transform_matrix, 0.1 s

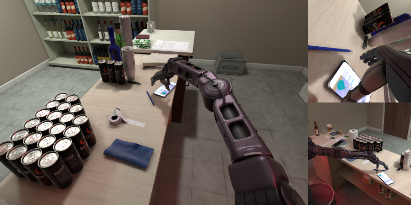R 388 -746 53, -8 -30 -95, 94 -33 3, 81, tips 12 -11 103, 18 89 104, 3 90 105, -10 90 102, -23 88 86. Camera 247 -12 536, 19 -76 -62, -97 -22 -2
matrix: 0.318 0.945 -0.076 0.388 0.897 -0.326 -0.300 -0.746 -0.308 0.027 -0.951 0.053; gripper: 0.081; thumb: 0.012 -0.011 0.103; index: 0.018 0.089 0.104; middle: 0.003 0.090 0.105; ring: -0.010 0.090 0.102; little: -0.023 0.088 0.086

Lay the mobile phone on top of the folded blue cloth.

matrix: 0.319 0.945 -0.074 0.387 0.901 -0.326 -0.287 -0.745 -0.296 0.025 -0.955 0.025; middle: 0.003 0.089 0.106; little: -0.024 0.088 0.086
